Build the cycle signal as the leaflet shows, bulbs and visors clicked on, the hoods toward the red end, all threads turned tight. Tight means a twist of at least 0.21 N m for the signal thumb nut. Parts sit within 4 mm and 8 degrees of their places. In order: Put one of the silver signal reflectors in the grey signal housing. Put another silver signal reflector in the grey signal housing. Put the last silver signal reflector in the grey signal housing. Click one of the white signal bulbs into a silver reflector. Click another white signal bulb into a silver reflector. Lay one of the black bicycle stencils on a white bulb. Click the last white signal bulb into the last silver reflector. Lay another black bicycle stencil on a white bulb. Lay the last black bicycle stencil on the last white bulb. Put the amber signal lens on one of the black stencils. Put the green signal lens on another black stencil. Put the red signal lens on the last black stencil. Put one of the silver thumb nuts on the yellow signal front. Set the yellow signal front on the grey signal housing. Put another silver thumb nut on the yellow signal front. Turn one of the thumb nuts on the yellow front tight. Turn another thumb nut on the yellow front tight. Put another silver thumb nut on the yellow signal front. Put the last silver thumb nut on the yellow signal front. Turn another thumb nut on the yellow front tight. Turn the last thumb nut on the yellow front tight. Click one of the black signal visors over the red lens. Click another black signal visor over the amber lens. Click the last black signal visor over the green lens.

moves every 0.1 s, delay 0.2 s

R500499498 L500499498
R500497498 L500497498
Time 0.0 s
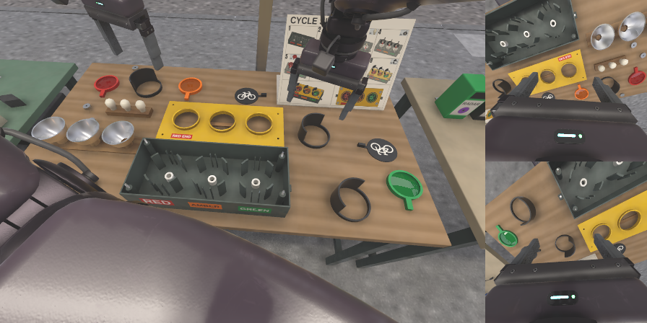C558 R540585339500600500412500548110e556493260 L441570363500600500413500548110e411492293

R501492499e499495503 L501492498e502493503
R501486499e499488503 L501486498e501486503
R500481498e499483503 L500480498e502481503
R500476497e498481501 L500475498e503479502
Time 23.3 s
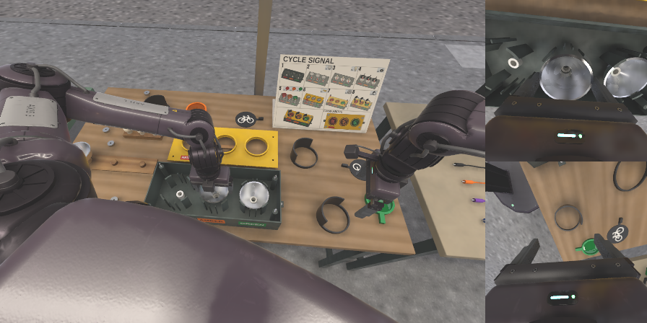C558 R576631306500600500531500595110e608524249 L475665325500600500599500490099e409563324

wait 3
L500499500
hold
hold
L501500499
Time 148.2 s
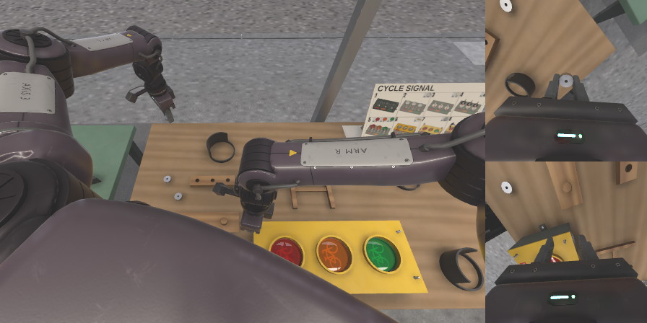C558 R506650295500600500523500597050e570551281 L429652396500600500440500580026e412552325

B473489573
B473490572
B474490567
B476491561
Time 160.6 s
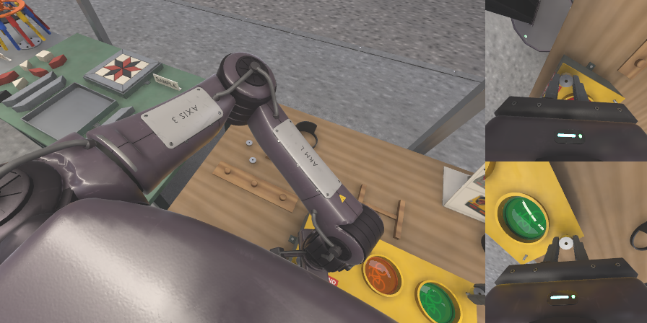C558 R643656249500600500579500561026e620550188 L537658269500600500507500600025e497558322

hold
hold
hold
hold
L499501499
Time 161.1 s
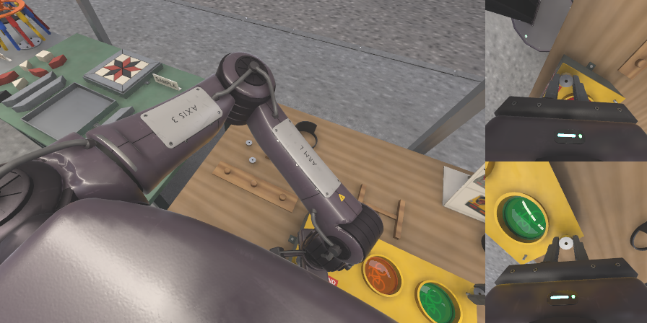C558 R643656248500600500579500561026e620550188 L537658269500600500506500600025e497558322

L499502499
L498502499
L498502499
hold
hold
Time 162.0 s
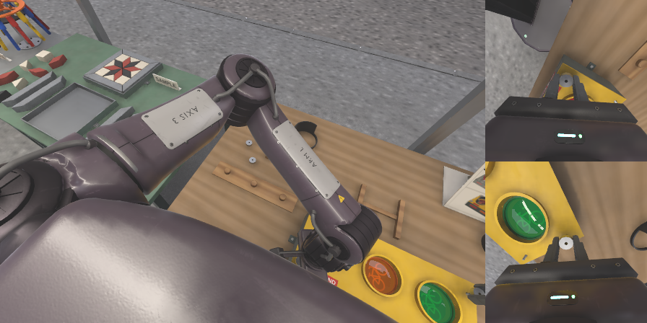C558 R643656248500600500579500561026e620550188 L537659269500600500506500600025e497559321

L498501499
L498502499
hold
L498501499
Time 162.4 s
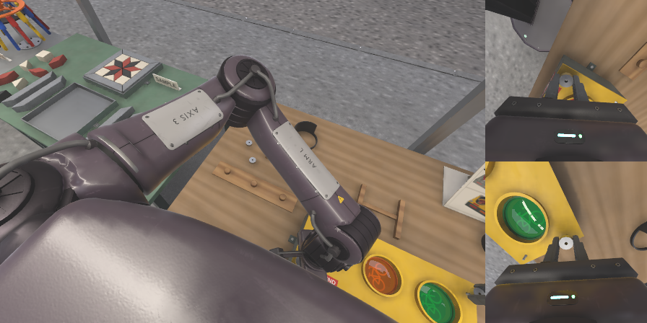C558 R643656248500600500579500561026e620550188 L537660269500600500507500600025e497559321

L498501499
L498501499
L498501499
L497502499
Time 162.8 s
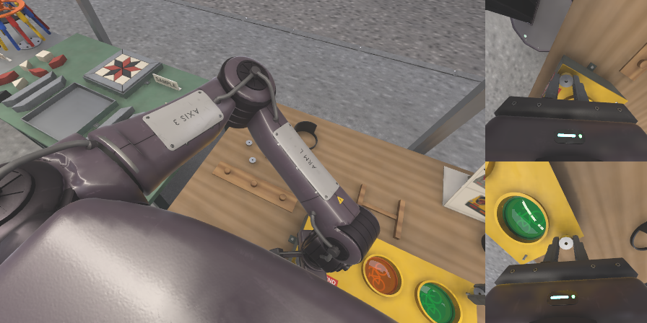C558 R643656248500600500579500561026e620550188 L537660269500600500506500600025e497559321

hold
L497502499
hold
hold
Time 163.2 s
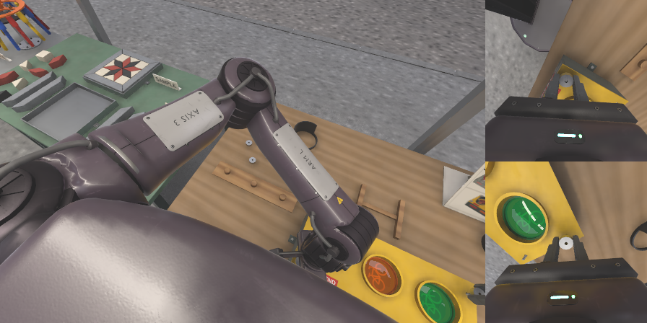C558 R643657248500600500579500561026e619550188 L537661269500600500506500600025e497560321

hold
hold
L498502500
hold
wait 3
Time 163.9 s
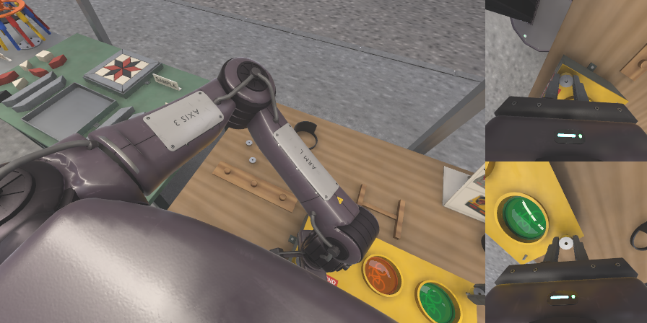C558 R643656248500600500579500561026e620550188 L538661269500600500506500600025e497560321

L498503499
L497502500
L497502501
L498502501
L499502500
hold
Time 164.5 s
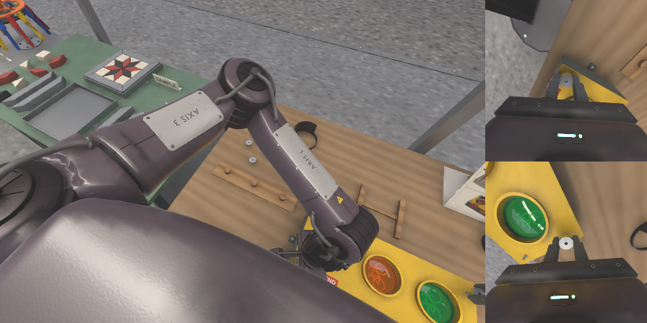C558 R643657249500600500579500561026e620550188 L537661269500600500507500600025e497560322

hold
hold
L499503499
L499502498
L498502498
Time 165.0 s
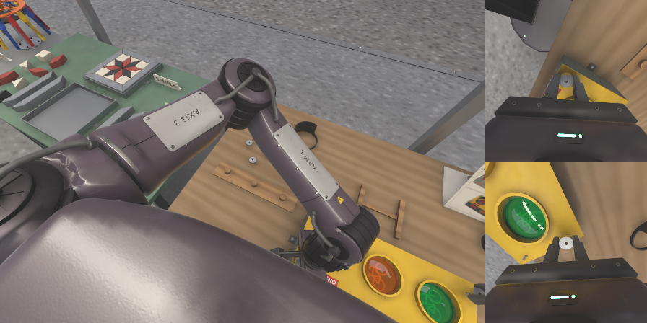C558 R643656249500600500579500561026e620550188 L538661269500600500507500600025e497560321

hold
L497502498
L496502498
hold
L496502499
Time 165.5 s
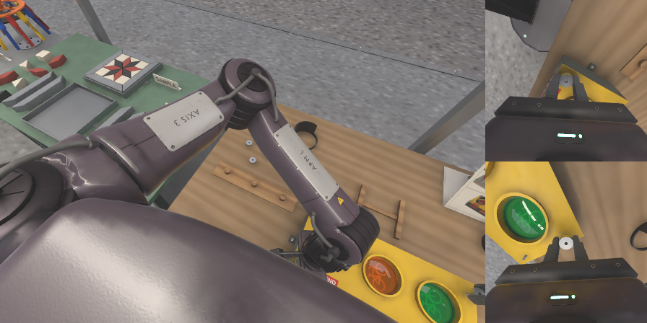C558 R643657248500600500579500561026e620550188 L537661269500600500506500600025e497560321

L495502500
hold
L496502501
L496503502
hold
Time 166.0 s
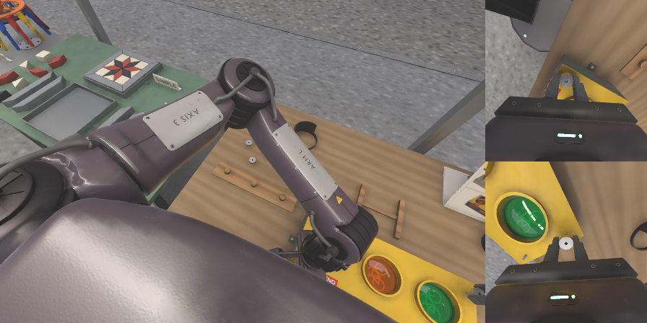C558 R643657248500600500579500561026e619550188 L537661269500600500506500600025e496560322

L497502502
L498502503
L498503503
L499503502
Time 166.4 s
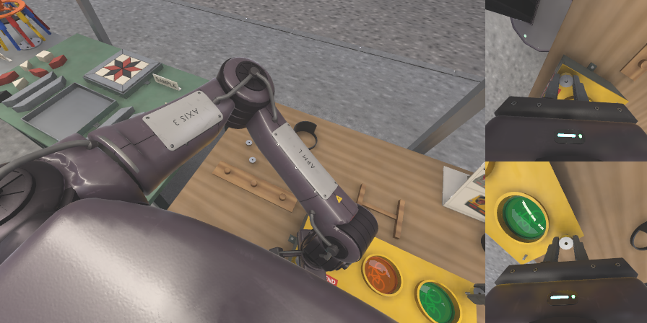C558 R643656249500600500579500561026e620550188 L537661269500600500507500600025e497560322

L500503502
L500502502
L501502502
L501502500
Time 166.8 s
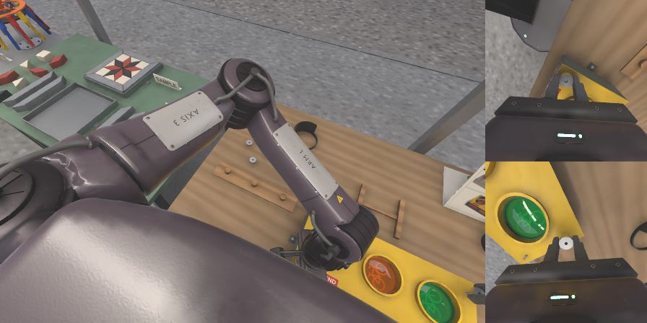C558 R643656249500600500579500561026e620550189 L538661269500600500507500600025e497560322

L502502500
L502502499
L501502498
L501502497
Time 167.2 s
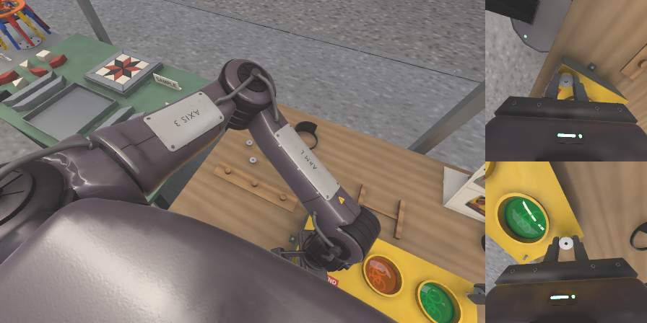C558 R643656249500600500579500561026e620550188 L538661269499600500507500600025e498560321

hold
L500502496
L500501495
L499501495
L498502495
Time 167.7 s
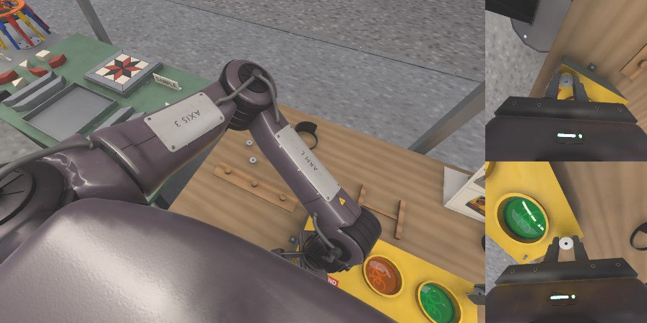C558 R643656248500600500579500561026e620550188 L538661268499600500507500600025e498560320

L497501494
L496502495
L495501495
L496502496
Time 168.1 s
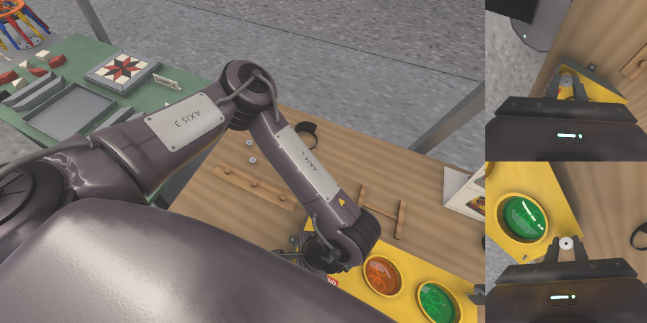C558 R643657248500600500579500561026e619550187 L537661268500600501506499600025e497560320

L496502498
L497502499
L498502501
hold
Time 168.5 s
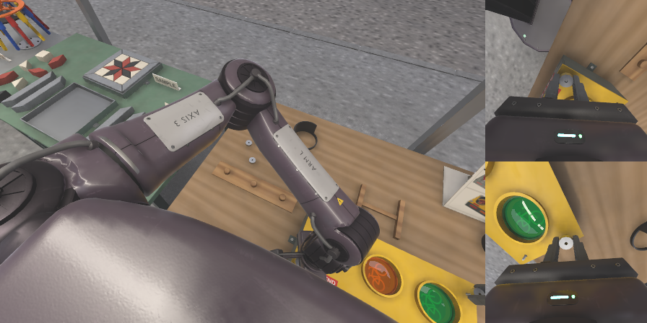C558 R643656248500600500579500561026e619550187 L537661269500600501506499600025e497560321

L499502502
hold
L500502502
hold
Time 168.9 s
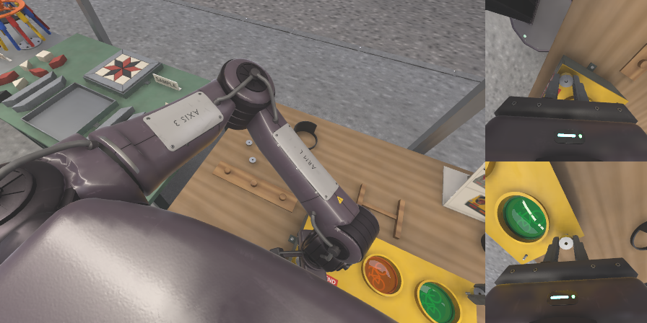C558 R643656249500600500579500561026e620550188 L538661269500600500507500600025e497560322

L499503503
L499502504
L500502504
L500502505
L500502507
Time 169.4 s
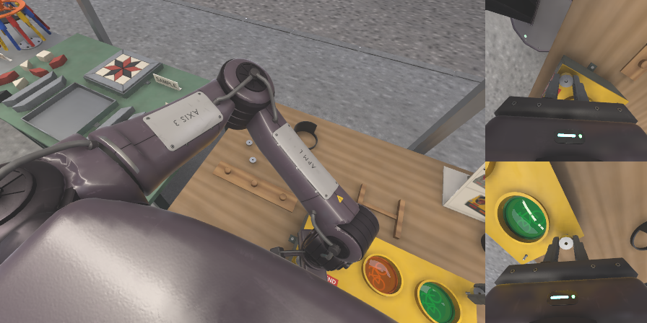C558 R643657249500600500579500561026e620550189 L538661269500600500507500600025e497560322

L501502507
L499500500500500500500
hold
hold
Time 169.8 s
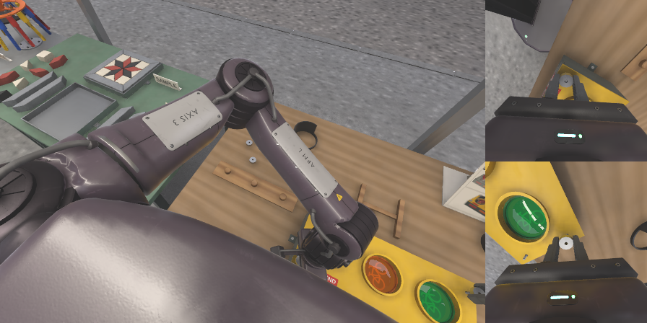C558 R643656249500600500579500561026e620550189 L538661270500600499507501600025e497560322

hold
hold
hold
hold
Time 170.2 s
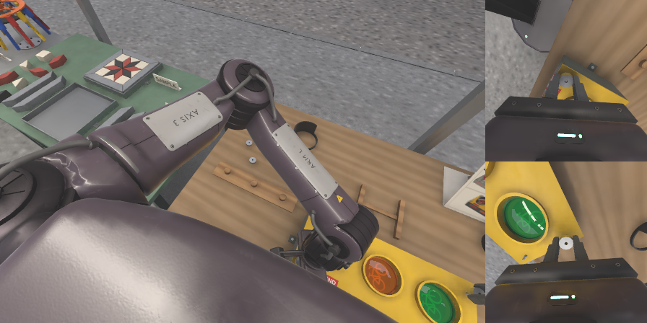C558 R643656249500600500579500561026e620550188 L538661269500600499507501600025e497560322

R499499499
hold
R499500499
R499501499
R499503499
R499505499
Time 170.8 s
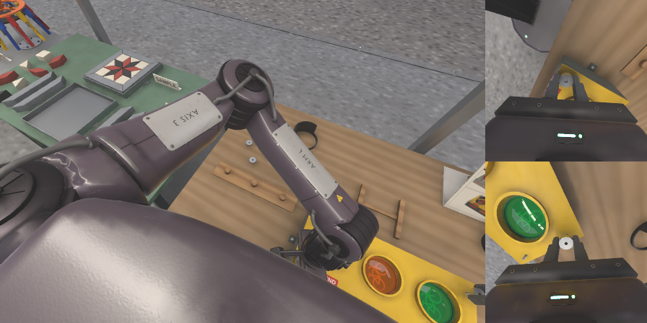C558 R643657248500600500579500561026e620550188 L538661269500600499507501600025e497560322

R499505500
R499499500 L499499500
hold
R499499500
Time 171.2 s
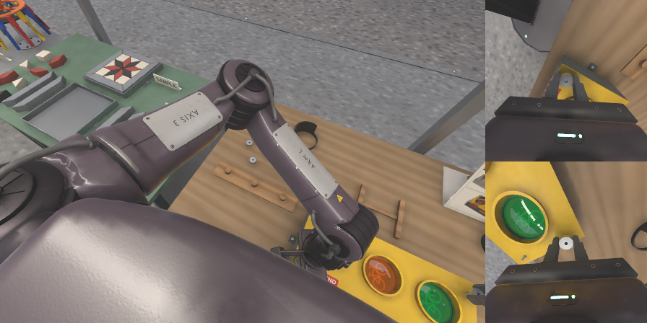C558 R643658248500600500579500561026e620550189 L538661269500600499507501600025e497560322

hold
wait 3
R498499500
R498499501
hold
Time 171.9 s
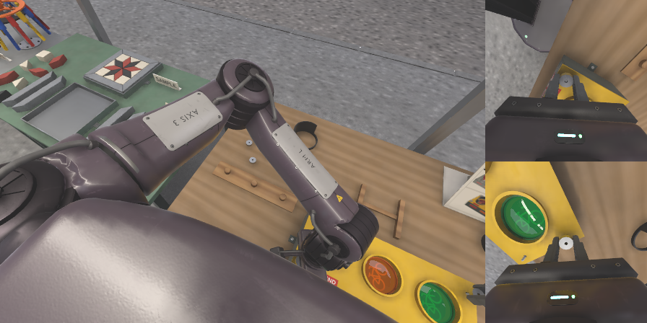C558 R643658248500600500579500561026e620550188 L537661269500600499507501600025e496560322

R499500500
R499502500
R498504500
R498505500
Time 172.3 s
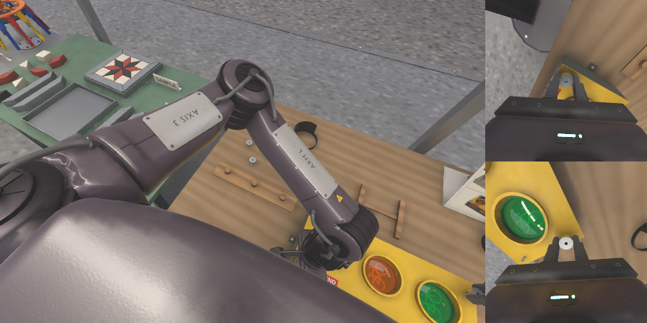C558 R643658249500600500579500561026e620550189 L537661269500600499507501600025e496560322

R499505499
R499504499
R499504500
R499499500
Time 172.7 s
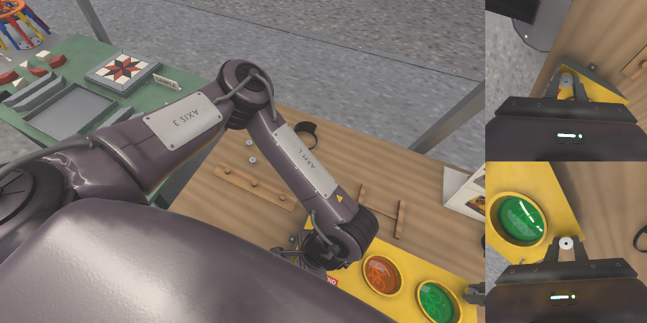C558 R643661249500600500579500561026e620550190 L537661269500600499507501600025e496560322

R498499499
hold
hold
hold
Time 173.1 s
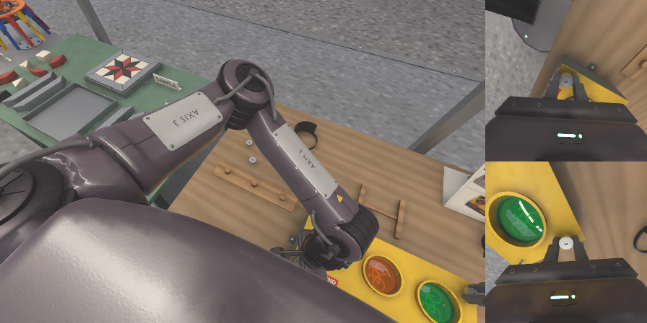C558 R643661249500600500579500561026e620550190 L537661269499600499507501600025e496560322

hold
R498499500500510500500 L499500500500510500500
R498499500500521500500 L499500500500521500500
R498499499500534500500 L499500500500533499500
R498499499500545500500 L499500500500544499500e508483496
R498499499500550500500 L499500500500549500500
